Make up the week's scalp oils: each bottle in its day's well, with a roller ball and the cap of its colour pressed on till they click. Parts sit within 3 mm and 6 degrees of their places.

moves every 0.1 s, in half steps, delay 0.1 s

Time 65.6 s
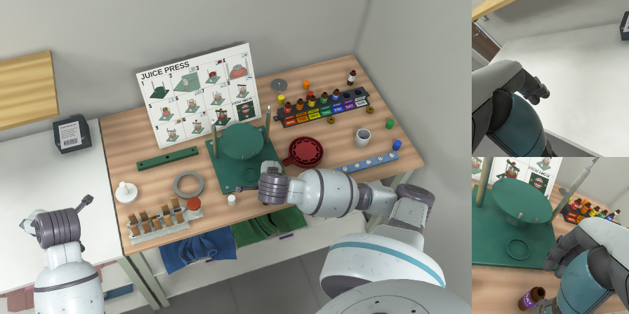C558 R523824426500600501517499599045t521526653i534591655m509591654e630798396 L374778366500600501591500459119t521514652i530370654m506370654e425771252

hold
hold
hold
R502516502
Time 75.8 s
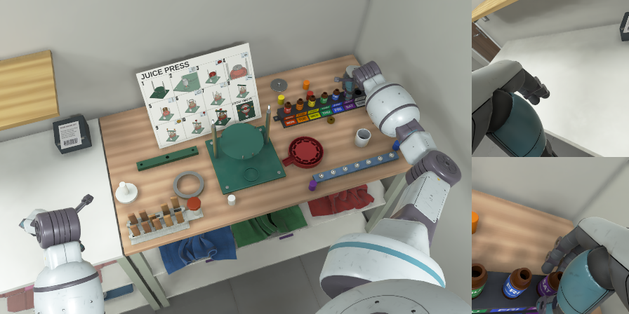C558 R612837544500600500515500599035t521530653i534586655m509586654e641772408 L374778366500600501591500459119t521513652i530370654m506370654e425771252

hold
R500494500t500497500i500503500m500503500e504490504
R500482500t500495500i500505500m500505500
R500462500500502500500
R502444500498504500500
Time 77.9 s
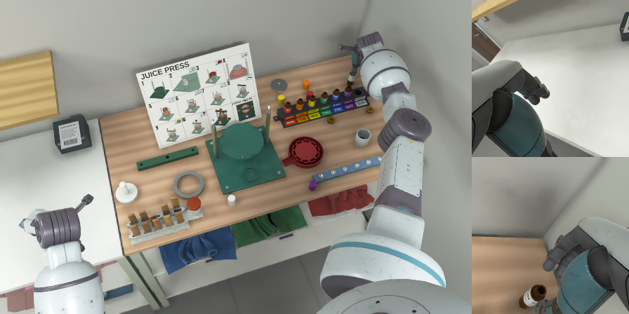C558 R620825568500600500534500594045t521525653i534591655m509591654e617750430 L374778365500600501591500459119t521514652i530370654m506370654e425771252

hold
R500500500
hold
hold
hold
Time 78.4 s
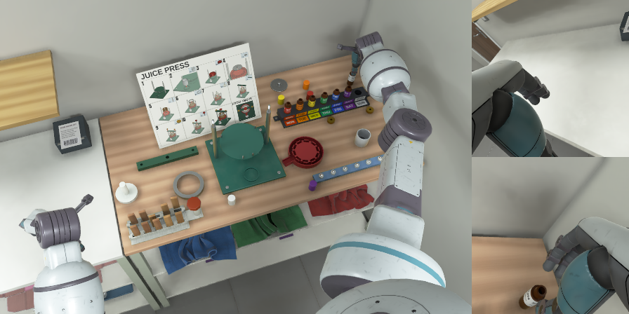C558 R620825568500600500534500594045t521525653i534591655m509591654e618750430 L374778366500600500591500459119t521513652i530370654m506370654e425771252

hold
R498518500
R498536500
R500554500
R500556502
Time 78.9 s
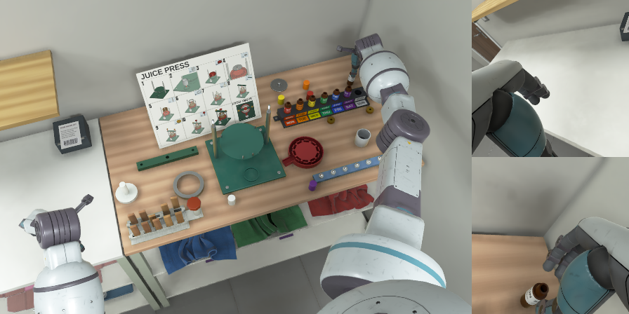C558 R620829568500600500534500594045t521525653i534591655m509591654e614754431 L374778365500600500591500459119t521513652i530370654m506370654e425771252

R500548500
R498530500
R500514500
hold
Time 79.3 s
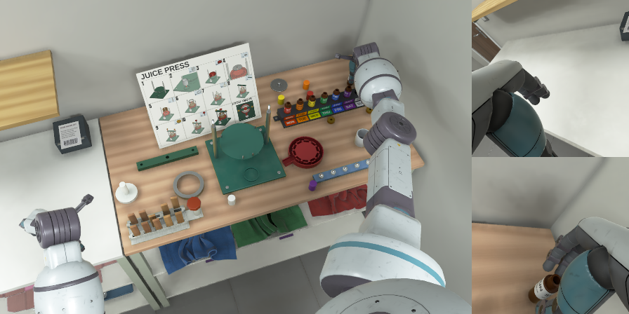C558 R620838568500600500534500594045t521525653i534591655m509591654e608757432 L374778366500600500591500459119t521513652i530370654m506370654e425771252

hold
Rt500503500i500498500m500499500
Rt500506500i500494500m500495500
Rt500510500i500491500m500492500
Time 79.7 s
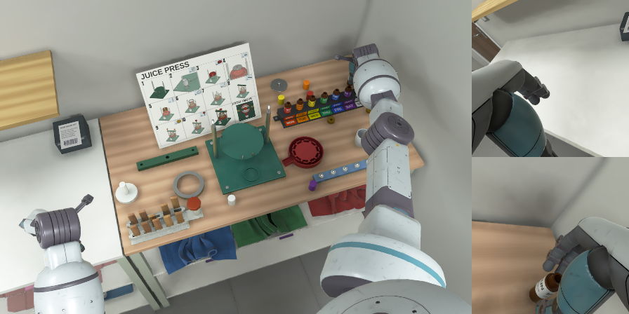C558 R620838568500600500534500594043t521527653i534590655m509590654e607757432 L374778365500600500591500459119t521513652i530370654m506370654e425771252

Rt500511500i500489500m500490500
Rt500511500m500489500
Rt500503500i500494500m500495500
Rt500498500i500499500m500495500
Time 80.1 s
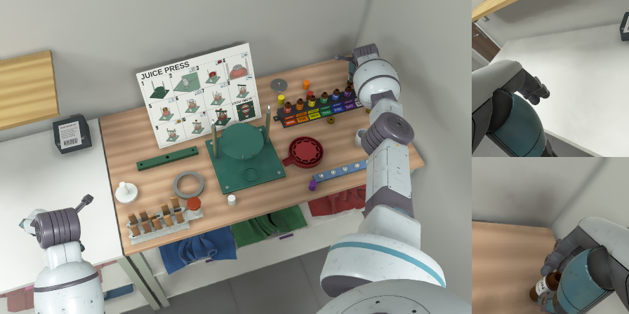C558 R620838568500600500534500594021t521537654i534579655m509578655e607757432 L374778365500600501591500459119t521513652i530370654m506370654e425771252

Rt501503499i500497499m500500499
Rt501509498i499496499m500498499
Rt502515496i499494498m500497498
Ri499493498
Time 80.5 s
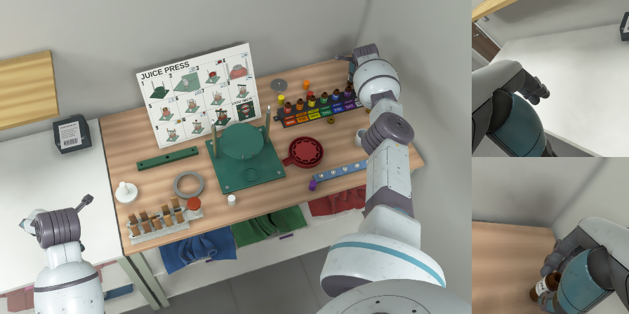C558 R620838568500600500534500594020t521538653i534578655m509578654e607757432 L374778366500600500591500459119t521513652i530370654m506370654e425771252

Ri499492498m500495499
Rm500495498
hold
hold
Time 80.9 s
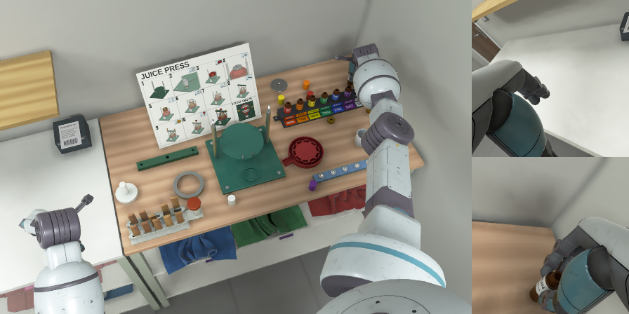C558 R620838568500600500534500594018t521539653i534578655m509577654e607757432 L374778366500600500591500459119t521513652i530370654m506370654e425771252

R500486498
R500470496
R502464492
R502470488e548494484
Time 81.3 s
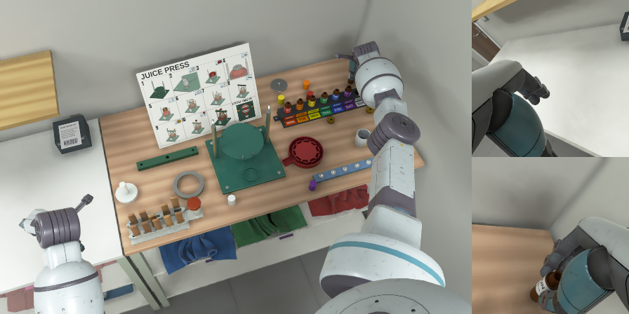C558 R620834568500600500534500594018t521539653i534578655m509577654e612756431 L374778366500600500591500459119t521513652i530370654m506370654e425771252

R502476484e546500482
R500476486e542500482
R500476486e538498484
R502476484e534502484
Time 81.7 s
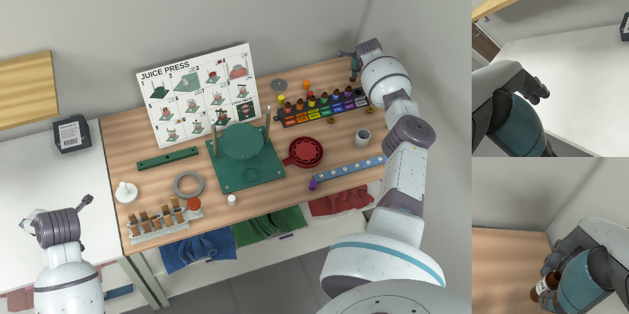C558 R620829565500600501534499594018t521539653i534578655m509577654e621755427 L374778366500600501591500459119t521514652i530370654m506370654e425771252

R504476482e532508482
R504472472e542520470
R506468456498498500500e550542454
R510464442e552560446
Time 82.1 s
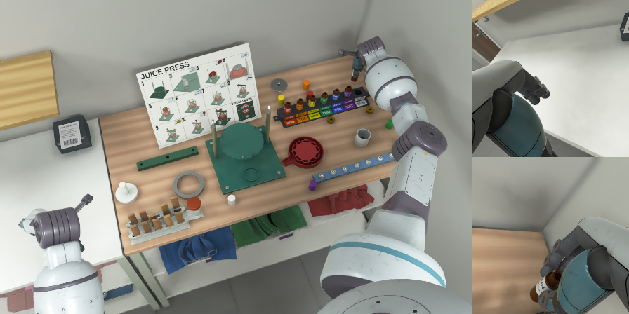C558 R621823559500600500534500594018t521539653i534578655m509577654e631759421 L374779366500600500591500459119t521513652i530370654m506370654e425771252

R514474442e542560448
R512492450e534542458
R506506466e524522472
R502512484
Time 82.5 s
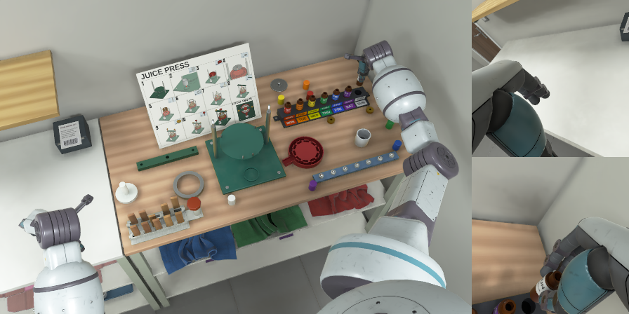C558 R624819549500600500533500594018t521539653i534578655m509577654e639768412 L374778365500600501591500459119t521513652i530370654m506370654e425771252

hold
R498504500
hold
hold
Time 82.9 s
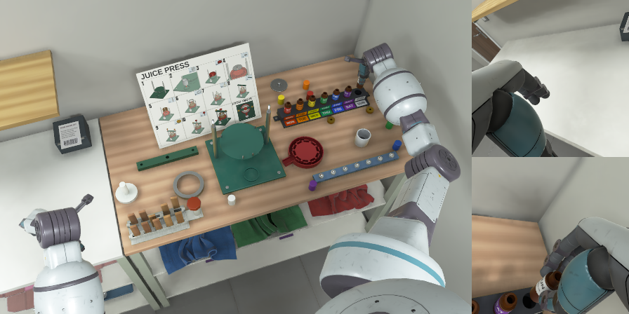C558 R624821549500600500533500594018t521539653i534578655m509577654e640768411 L374778366500600500591500459119t521513652i530370654m506370654e425771252

hold
R502510498504500500500
R502522496506500500500
R504534496
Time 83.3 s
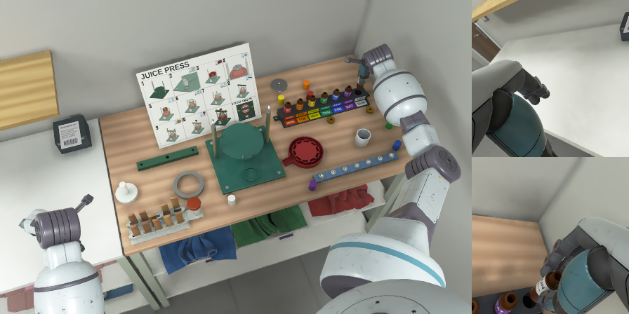C558 R624823548500600502533499594018t521539653i534578655m509577654e640770410 L374778366500600500591500459119t521513652i530370654m506370654e425771252

R500534498504500500500
R502534498
R500532500
R500528502
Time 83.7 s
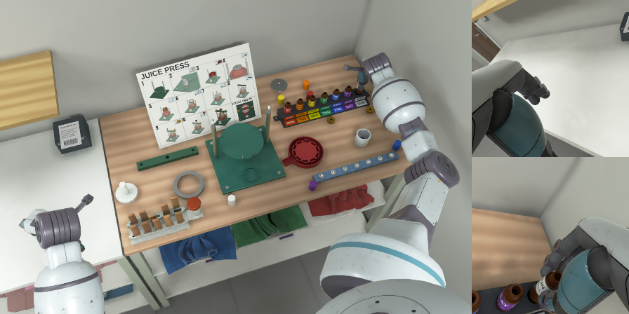C558 R624829548500600503533497594018t521539653i534578655m509577654e639773409 L374778366500600500591500459119t521513652i530370654m506370654e425771252

R500530500
R500530500
R500526500
R500514500
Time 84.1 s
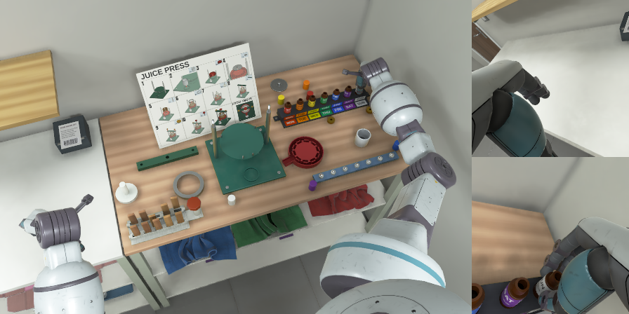C558 R624835548500600503533497594018t521539653i534578655m509577654e638775409 L374778366500600500591500459119t521513652i530370654m506370654e425771252

hold
hold
hold
Ri498491497m499496499
hold
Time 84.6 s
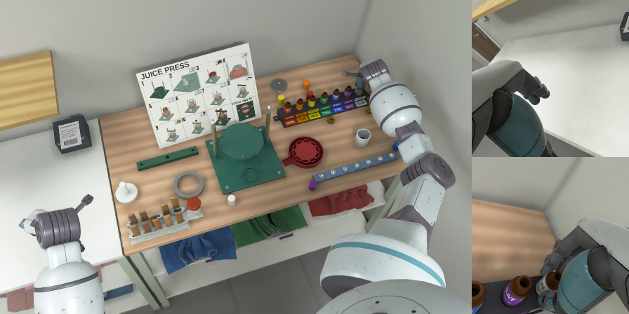C558 R624836548500600503533497594018t521539653i534578655m509577654e638775408 L374778365500600501591500459119t521513652i530370654m506370654e425771252

R500502500t501506499i499496499m500498500
Rt501500500i501500500m501500500
Rt500499500i500501500m501501500
Ri500501500
Rt500499500i500501500m500501500
Ri500501500m500502500
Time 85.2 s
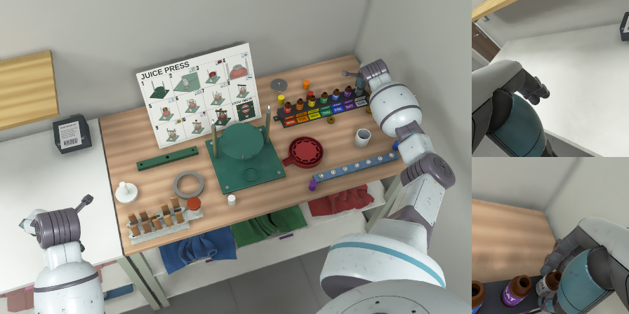C558 R624836548500600503533497594022t521537653i534580655m510578654e638775408 L374778365500600501591500459119t521513652i530370654m506370654e425771252

Rt500495500i500505500m500506500
Rt500493500i500507500m500508500
Ri500505499m500505500
Rt500497500
hold
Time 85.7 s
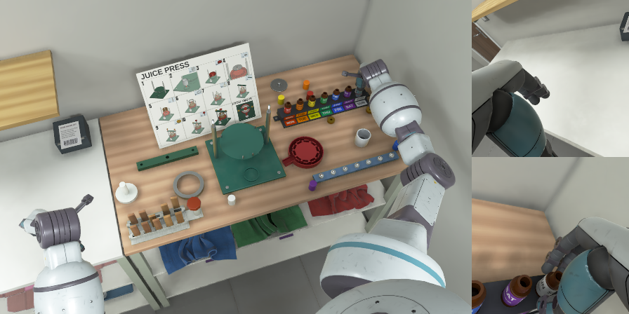C558 R624836548500600503533497594035t521530653i534586654m510586654e638775408 L374778366500600500591500459119t521513652i530370654m506370654e425771252

hold
R500494500t501497500i499503500m500504500
R500484500t501493500i499507500m500507500
R500470500t500490500i500510500m500510500
R500458500t500490500i500509500m499509500
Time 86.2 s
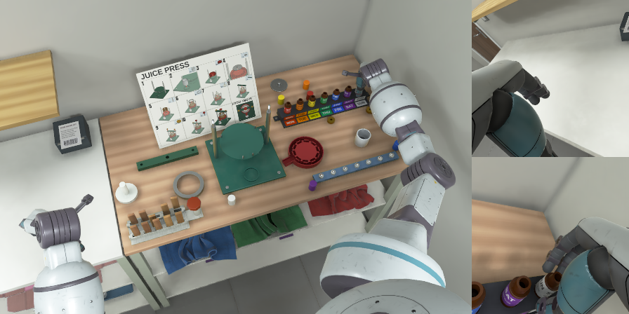C558 R624834548500600503533497594044t522526653i533591654m510591654e638775408 L374778366500600500591500459119t521513652i530370654m506370654e425771252

R500468500
R500498500e504492502
R500520500m500501500
R500520502
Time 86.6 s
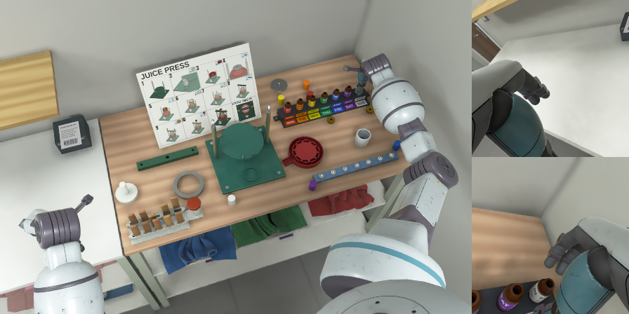C558 R624830548500600503533497594059t521518653i533598654m509598654e639773409 L374778365500600501591500459119t521513652i530370654m506370654e425771252

R498512500
hold
hold
R500498500
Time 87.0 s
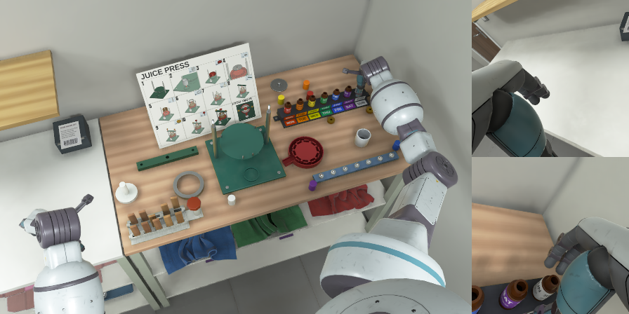C558 R624833548500600503533497594060t521518653i533598654m509598654e639774408 L374778366500600500591500459119t521513652i530370654m506370654e425771252

hold
hold
Rt500497501i499505502m500495498
Rt500487502i496516502m498475485
Rt500477500i492525500m498460462
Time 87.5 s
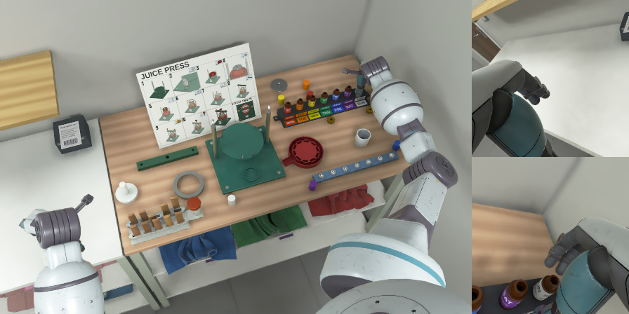C558 R624832548500600503533497594063t521513654i532604656m508589650e639774409 L374778366500600500591500459119t521513652i530370654m506370654e425771252

Rt500474498i491522498m500464452
Rt500481497i492516496m501482460
Rm501495476
Rm501499489
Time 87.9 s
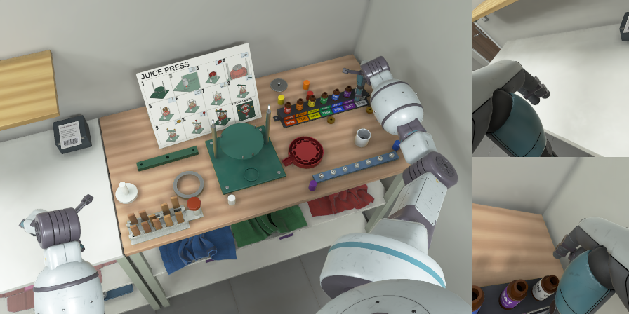C558 R624832548500600503533497594083t521488652i522628653m508554599e639774409 L374778366500600500591500459119t521513652i530370654m506370654e425771252

Rm500500494
hold
hold
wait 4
R500486500t500509501i500489502
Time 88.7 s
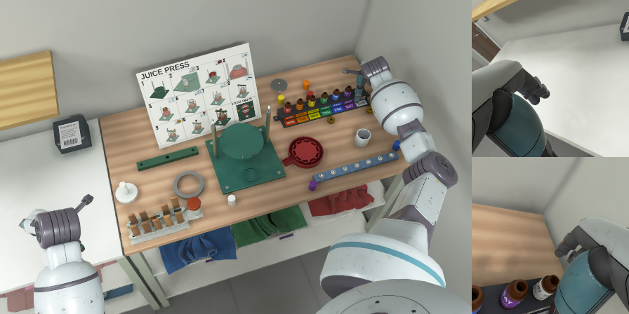C558 R624832548500600503533497594085t521487652i522629652m508554593e639774409 L374778366500600500591500459119t521513652i530370654m506370654e425771252

R498468496500496500500t500513501i500486502
R490442482500492500500t500514501i500484501
R482430462498490500500t500512500i500488500
R468440436498488500500t500511500i500489500
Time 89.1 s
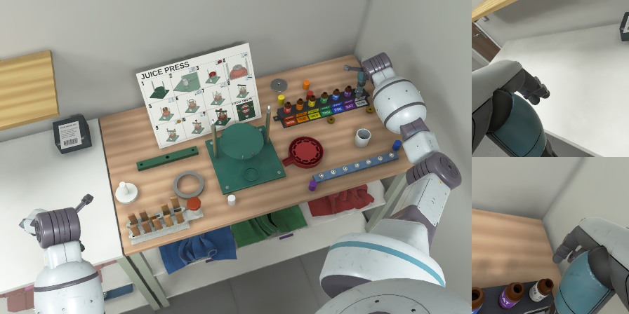C558 R622823545500600503529497596061t521502653i522612654m508554593e643773406 L374778366500600500591500459119t521513652i530370654m506370654e425771252

R458464412498484500500t500511500i500489500e550522440
R450486398498482500500t500511500i500489500
R448496394498482502500t500511500i500489500
R446504394496482502500t500511500i500489500
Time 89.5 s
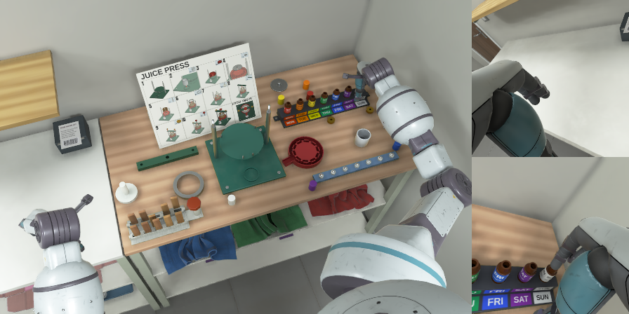C558 R614817529500600504520497598043t521514653i522600654m508554593e650777397 L374778365500600501591500459119t521513652i530370654m506370654e425770252

R446504394496480500500t500510500i501489500e536526432
R444502394496480500500t500509500i501489500e534520436
R446502392496480500500t500509500i501490500e534516436
R446502392496480502500t500509500i500497500e528516440
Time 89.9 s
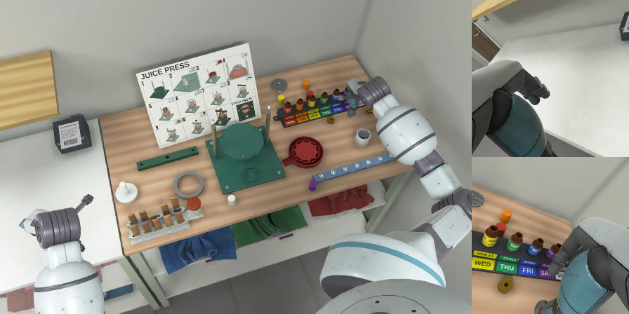C558 R603818505500600503506497600023t521527653i523585654m508554593e659784380 L374779366500600500591500459119t521513652i530370654m506370654e425771252

R446500392496478502500t500507500i500497500e528512440
R446502392496480502500t501500500i500498500
R444504392496480500500t500498500i500501500
R442500394496480502500t500501500i500499500
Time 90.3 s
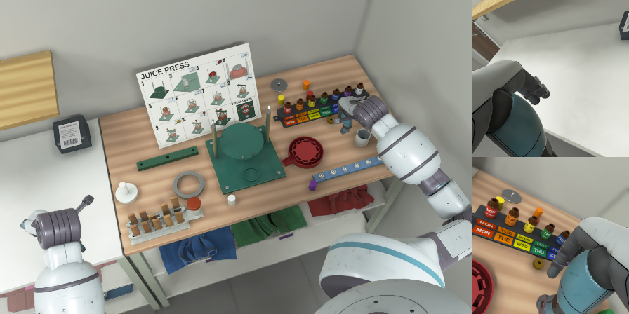C558 R592817483500600502492498600017t522531653i523583654m508554593e664787368 L374779366500600500591500459119t521513652i530370654m506370654e425772252

R444502392496480500500t500503500i500498500e520504452
R446506392496482500500t501509499i501492499m500500497e522500452
R446508394498482500500t500501500i500499500m500500501
R454528406496484500500t500502500i500499500m500500501
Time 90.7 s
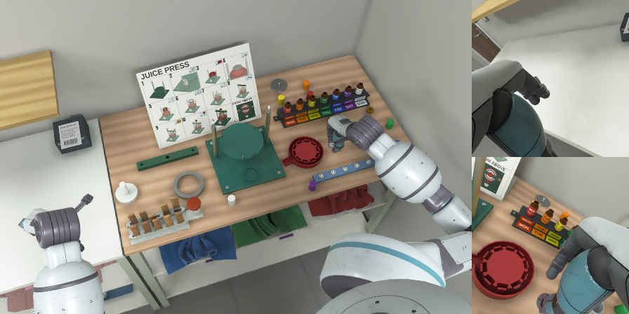C558 R583817465500600501481499598010t522536653i524579654m508554591e667788360 L374778366500600501591500459119t521514652i530370654m506370654e425771252

R460544422496486502500t499498501i499503501
R472554450498490502500
R486552474498492502500
R496538492
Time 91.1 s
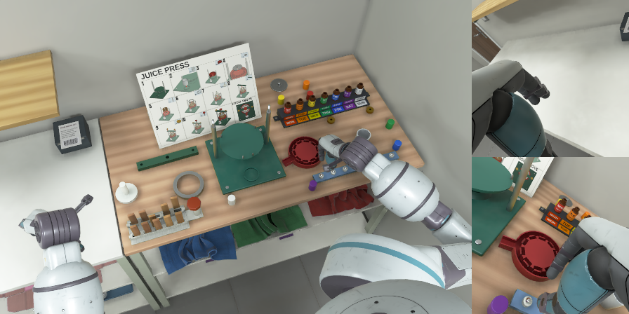C558 R576826451500600501472499596013t522534654i523582655m508554593e668791351 L374778365500600501591500459119t521513652i530370654m506370654e425771252

R498524498498496500500
hold
R500504498
R500500498
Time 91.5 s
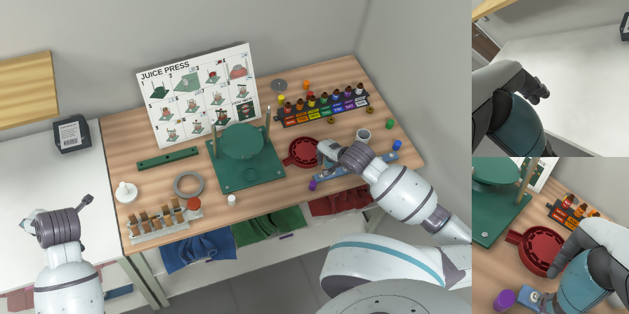C558 R576830451500600500470500595013t521534654i523582655m508554593e668791349 L374778366500600500591500459119t521513652i530370654m506370654e425771252

hold
hold
R502516502
R502534504
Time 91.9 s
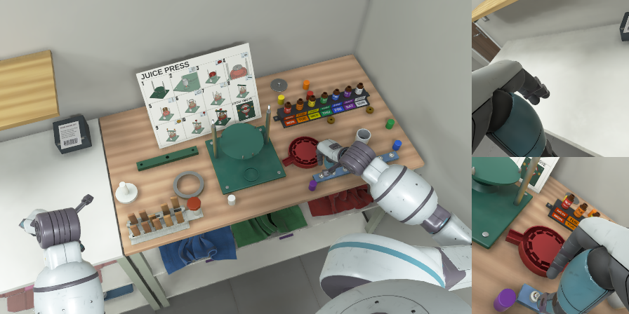C558 R576831451500600500470500595013t521534654i523582655m508554593e668792349 L374778365500600501591500459119t521513652i530370654m506370654e425771252

R502550502
R502552502e496512486
R502544500e496510488
R502534500e496510488
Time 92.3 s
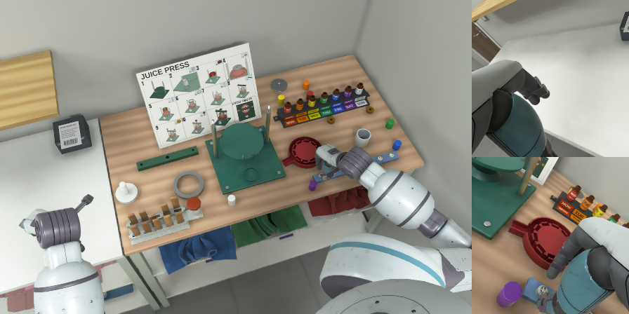C558 R576840451500600499470500595013t521534654i523582655m508554593e667794347 L374778366500600501591500459119t521513652i530370654m506370654e425770252

R500524498e496508492
R500514500e498504496
R498502502e500502498
Re500502496
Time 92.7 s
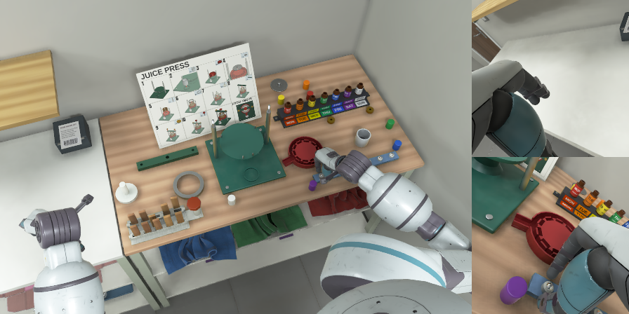C558 R576843451500600500470500595013t521534654i523582655m508554593e666795346 L374778366500600501591500459119t521513652i530370654m506370654e425771252

hold
Rt500504500i500497500
Rt500507500i501494500
hold
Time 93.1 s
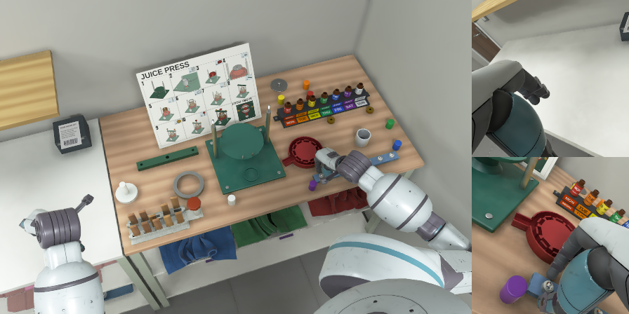C558 R576843451500600500470500595011t521536654i523580655m508554593e666795345 L374778366500600501591500459119t521513652i530370654m506370654e425771252

Rt500501500i501494500
Rt500504499i500496499
Rt500509498i501492498m500500498
Rt500511497i501491497m500499496
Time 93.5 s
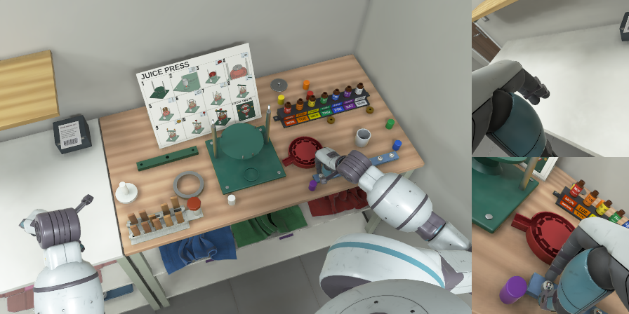C558 R576843451500600500470500595006t521539654i524575655m508554593e666795346 L374778365500600501591500459119t521513652i530370654m506370654e425771252

Rt501511497i502491497
Rt501511497i501490497m500500496
Rt501511497i501489497m501500496
Rt501512497m501500496
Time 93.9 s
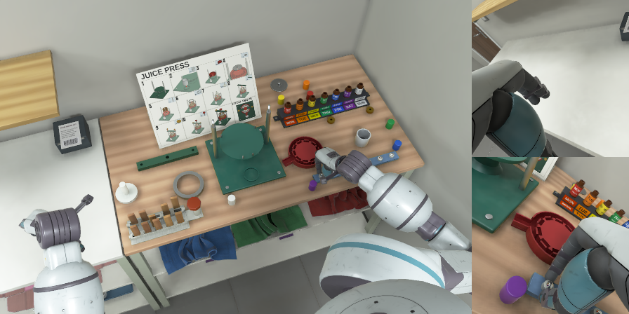C558 R576843451500600500470500595003t521541653i524574655m508554588e666795346 L374778365500600501591500459119t521513652i530370654m506370654e425771252

Ri502489497m500500496
R500502500
R500500500m500500496
hold
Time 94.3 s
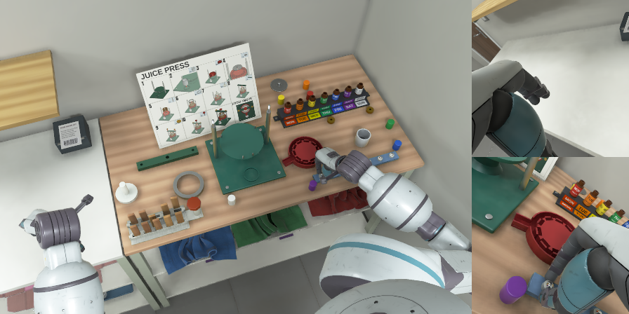C558 R576843451500600500470500595002t521542653i524574655m509554583e666795346 L374778365500600501591500459119t521513652i530370654m506370654e425771252

Rm500500497
Rm500501498
hold
Rm500502498
R500500500
R500494500
R500486500
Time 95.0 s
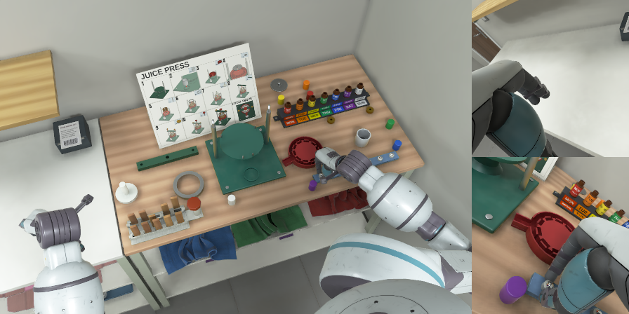C558 R576843451500600500470500595003t521542653i524574655m509556578e666795346 L374778366500600501591500459119t521513652i530370654m506370654e425771252

R498470504
R496454510500502500500
R488438532e498486548
R480426556500504500500e490480578
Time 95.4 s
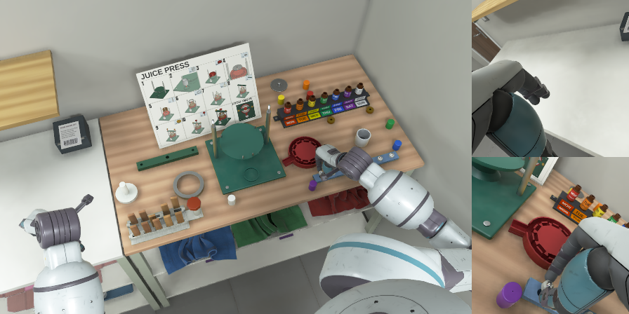C558 R576836452500600500471500596003t521542653i524574655m509556578e666793350 L374778365500600501591500459119t521513652i530370654m506370654e425771252

R472426580500504500500e480478602
R468434592500506500500e470478608
R464442598t502511497
R466456598500504498500
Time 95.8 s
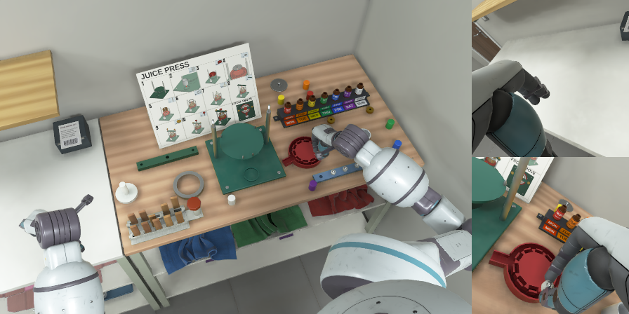C558 R570822468499600500474500597003t521542653i524575655m509556578e661789371 L374776366499600501591501459119t521514652i530370654m506370654e425771252

R460454604502506500500
R460456606502506500500
R464468606502506500500
R462472606502506500500e450460590
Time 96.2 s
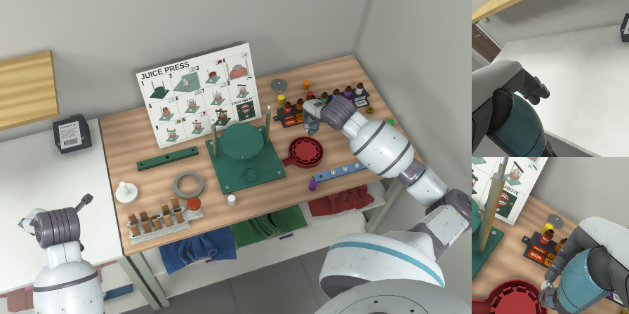C558 R562814489500600499477501597003t522542653i524574655m509556578e651784391 L374778365500600500591500459119t521514652i530370654m506370654e425771252

R462478608e448454588
R460484608502504500500e446452584
R464496602502504500500e446456574
R466504592502504500500e450458564
